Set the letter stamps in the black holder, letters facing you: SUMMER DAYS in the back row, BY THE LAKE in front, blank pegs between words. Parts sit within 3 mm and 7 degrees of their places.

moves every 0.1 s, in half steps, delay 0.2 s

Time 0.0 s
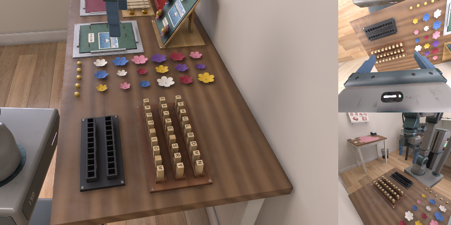C543 R475577403499600500501500600110e392525377

hold
R500506500
R500520500e500518500
R500536500e500536500
R500544500e500548500
R500540500e500546500
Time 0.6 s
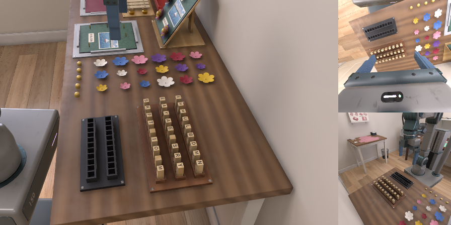C543 R475581403499600500501500600110e392528377

R500528500e500534500
R500512500
hold
hold
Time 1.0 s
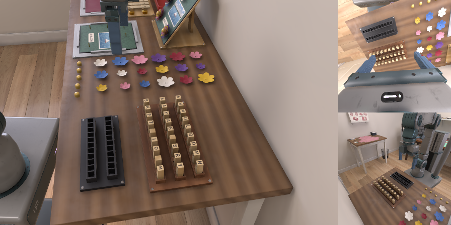C543 R475587403499600500501500600110e392535377

hold
hold
R502506502500492500460
R505512505500480500460
R511522508500470500460
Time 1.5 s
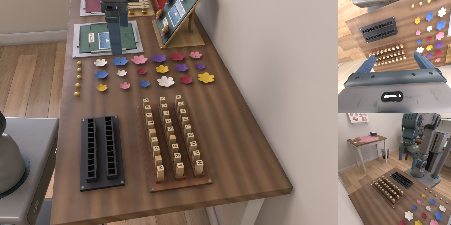C543 R475587404500600500499500600099e392535377

R514528511500464500460
R516532513500462500469
R514534513500462500500
R514534511500462500500
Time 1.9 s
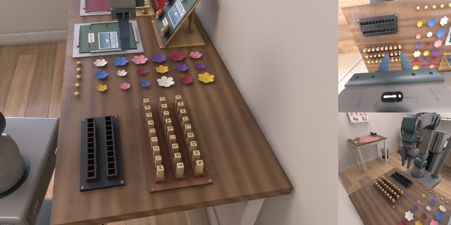C543 R478593406499600500472500596028e395535377

R512534511500460500500
R512534511500460500500
R510534510500460498500
R510534510500462498500
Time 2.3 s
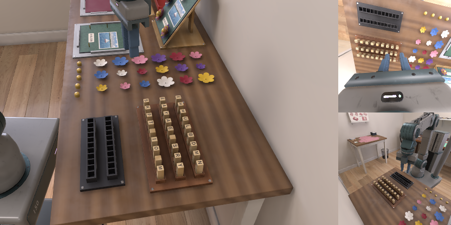C543 R480599408499600500450500587028e398535377

R511536508500462500500
R511536508500462500500
R511536508500460500500
R509534508500460500500
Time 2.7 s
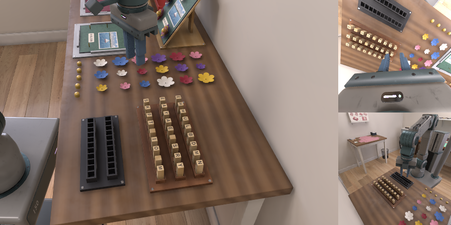C543 R483606410500600500429500570028e402536378

R509536508500462500500
R507536506500462500500
R505536505500462500500
R507536506500460500500
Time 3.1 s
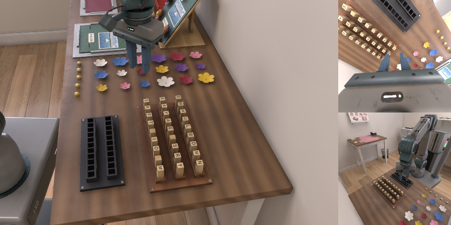C543 R484614411500600500412500548028e405536378

R507538506500460498500
R505538505500462498500
R504536503500462500500
R504536503500462500500
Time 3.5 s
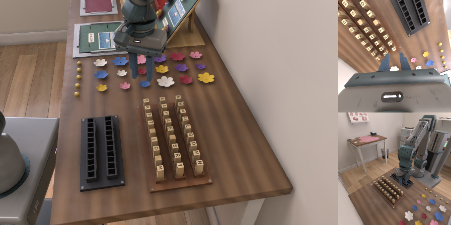C543 R486621412500600500402500522028e408537379

R505536503500462500500
R504536503500464500500
R504534503500468500500
R502522500500474500500
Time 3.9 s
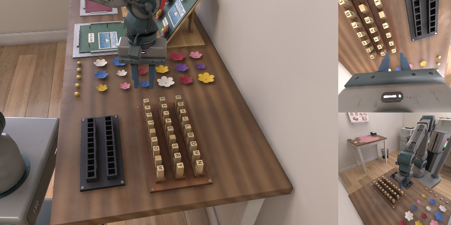C543 R486630413500600500400500492028e412537379

R500512500500482500500
R500504500500490500500
hold
R500500500
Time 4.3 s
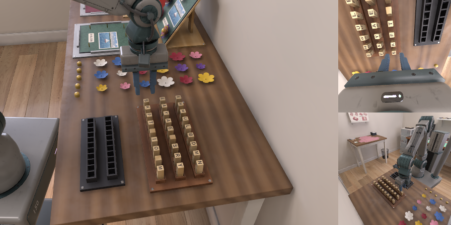C543 R487632413500600500402500481028e414538379

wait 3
R502514500
R504528501
R504542501
R502544500500502498500
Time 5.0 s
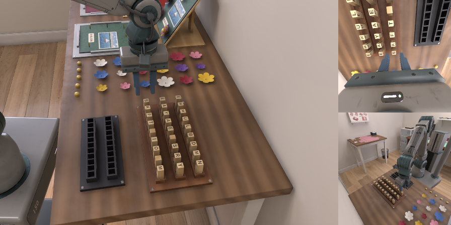C543 R487635413500600500402500481028e415538379

R500542500
R500534500
R500522500
R500514500
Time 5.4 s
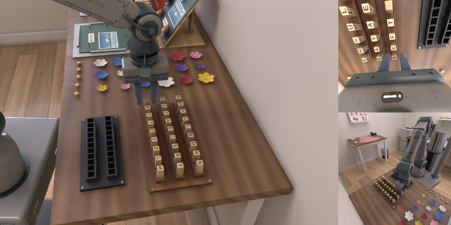C543 R487642413500600500402500482028e419539380

hold
hold
hold
R500498500500500500472
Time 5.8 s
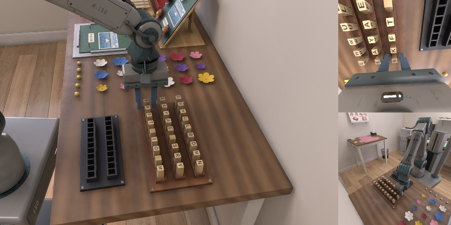C543 R487645413500600500402500482028e420539380

hold
hold
hold
R500498500
